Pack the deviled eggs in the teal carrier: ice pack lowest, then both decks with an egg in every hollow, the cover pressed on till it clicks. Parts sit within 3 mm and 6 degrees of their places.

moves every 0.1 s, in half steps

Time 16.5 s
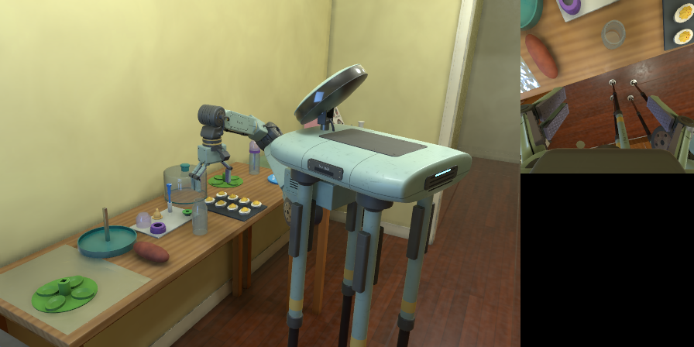C519 R464632597500600500576500566120e512605665

hold
R500494500
R500482500e500482500
R500468500e500466500
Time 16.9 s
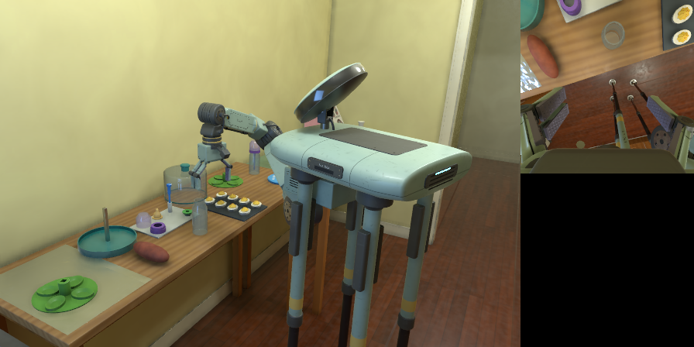C519 R464629597500600500575500566120e512604665

R500466500e501462502
R500478500e500476500
hold
hold
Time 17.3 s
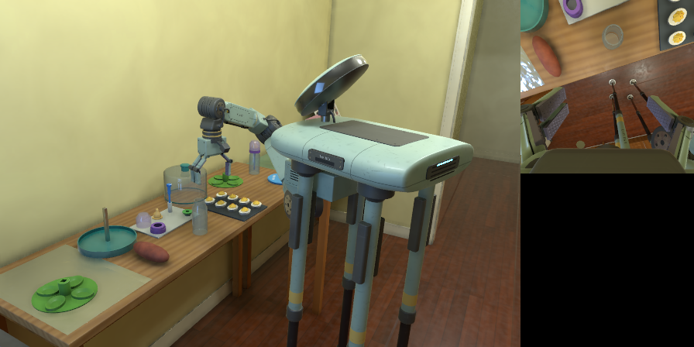C519 R464625597500600500576500566120e512598665

hold
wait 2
B501502499
B506508496
B514517491
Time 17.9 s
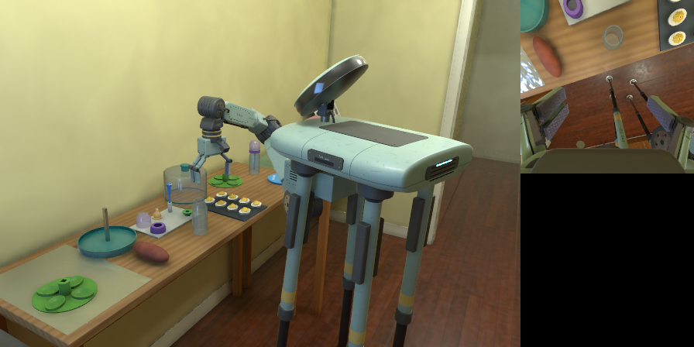C519 R463625598499600500576500565120e511598665

B521526487
B526532483
B529535482
B529534482
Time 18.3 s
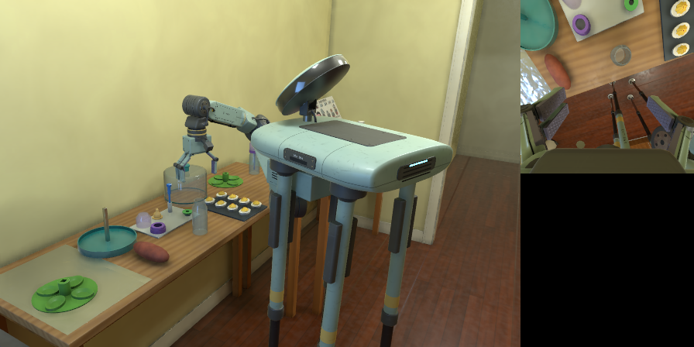C519 R448625602500600500579500562120e501598668

B526531484
B520525486
B513517491
B506507496
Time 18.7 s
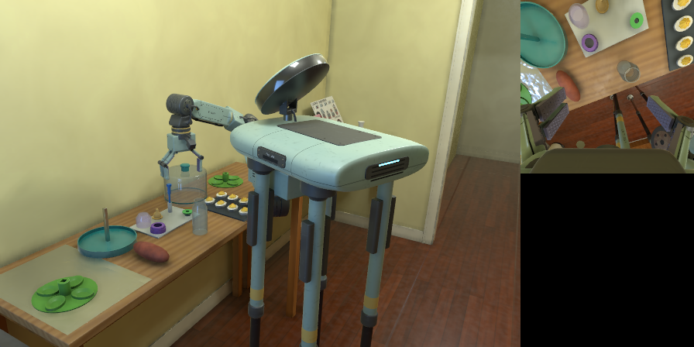C519 R436626607500600500581500558120e491598671

hold
hold
hold
hold
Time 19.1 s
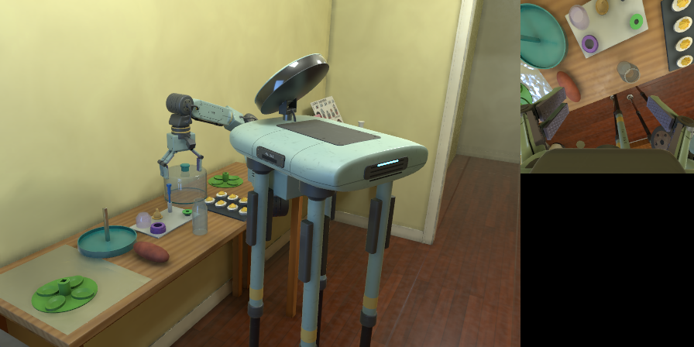C519 R436625608500600500581500558120e491598671

hold
hold
R513502520500504500460
R526506543500510500460
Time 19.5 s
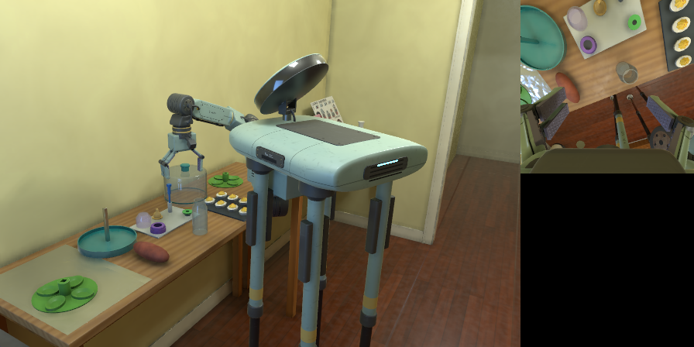C519 R438626610500600500582500557118e492599671

R542510568500514500460
R552512584500516500460
R556514593500518500460e605528525
R558514595502520499460e624512511
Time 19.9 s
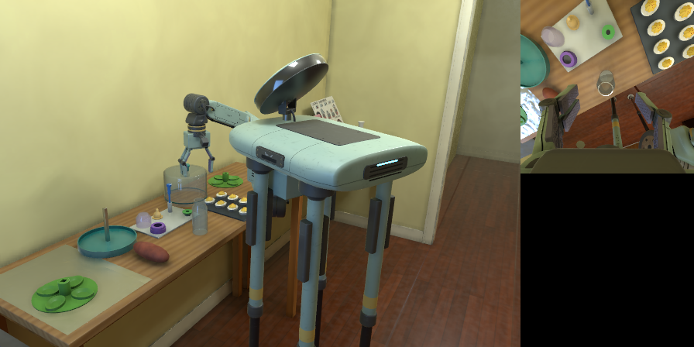C519 R448628628499600500589501546086e510606678

R558512595502520499461e629500494
R559512596502520499500e629498481
R558512595500520500500e616504477
R558514595500520500500e605504470
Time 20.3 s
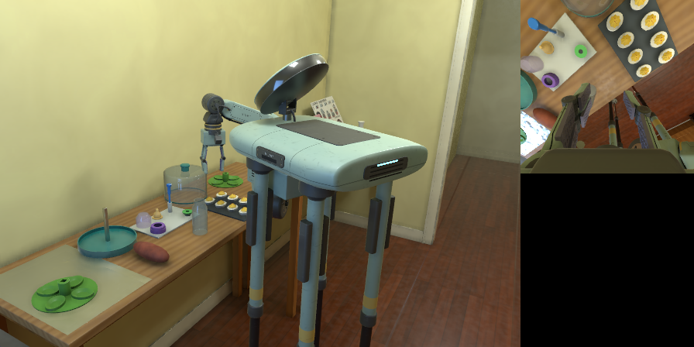C519 R461631648499600500595501532052e536607676

R558512595502520499500e596500464
R558512595502520499500e589490455
R556512596502520499500e572500462
R559512596502520499500e560500464
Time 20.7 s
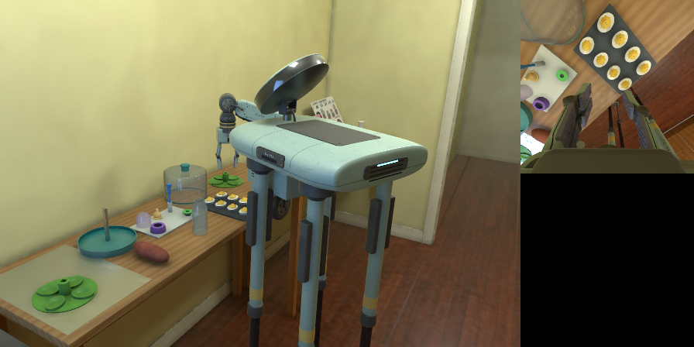C519 R473634668500600500598500518052e555607668

R559512596502520499500e553496464
R559508596502520499500e542502473
R557506597502520499500e529512485
R555504594500520500500e520510490
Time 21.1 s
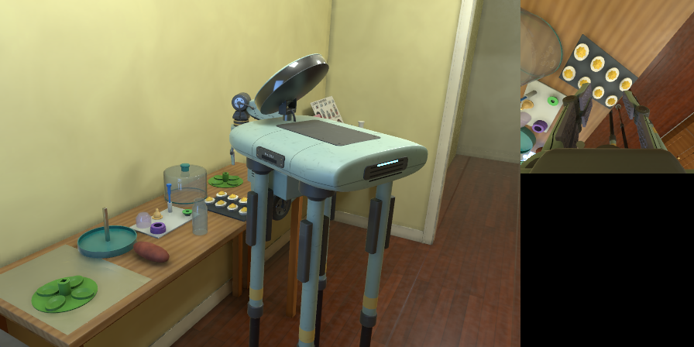C519 R486636689500600499600500503052e564609662

R555502594503520500500e517486479
R556500596503520500500e511482481
R558500599502520499500e502492493
R557502597502520499500
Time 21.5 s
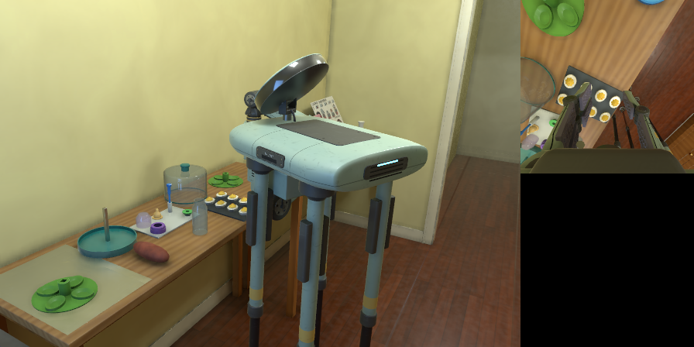C519 R498636709500600499599500489052e567607659

R555502594502520499500
R556500596503520500500
R554504597503518500500
R554508597502520499500
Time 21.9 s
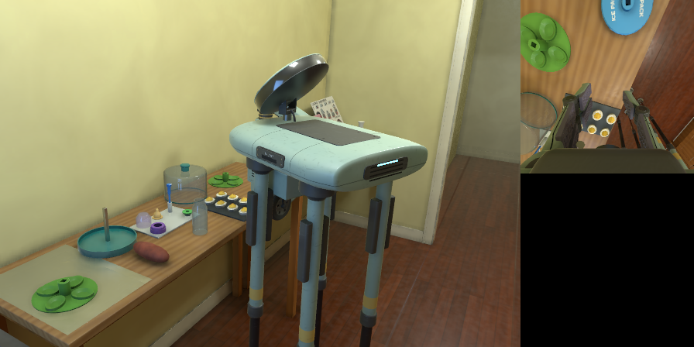C519 R511636729499600499597500474052e564609663

R553512595502520499500
R553516595503520498500
R552524594503520498500
R549534593502520499500
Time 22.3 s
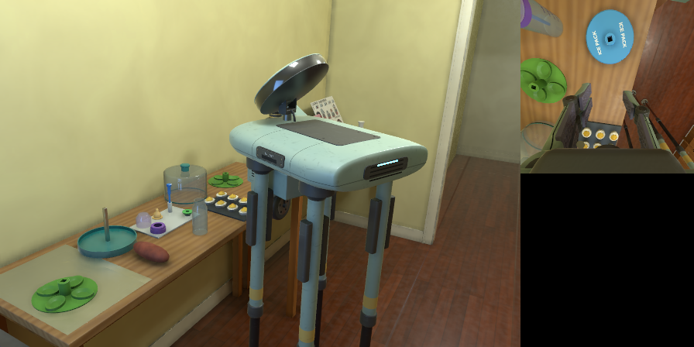C519 R523641749500600499592500460052e555611670

R547546587503518500500
R542560581503518500500
R530574562503518498500
R520582545503518498500
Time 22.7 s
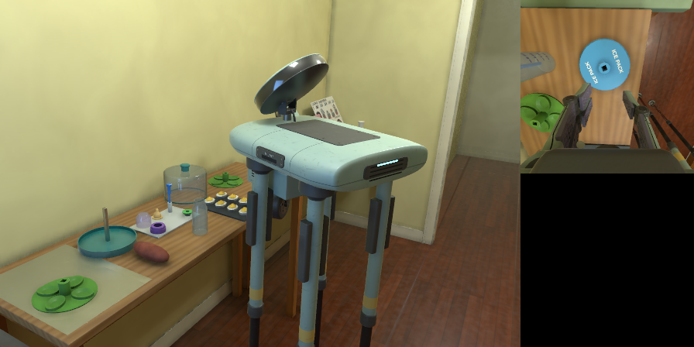C519 R532652763499600499586500449052e543617677

R510570525502514499500
R501550512502510499500
R496526505
hold
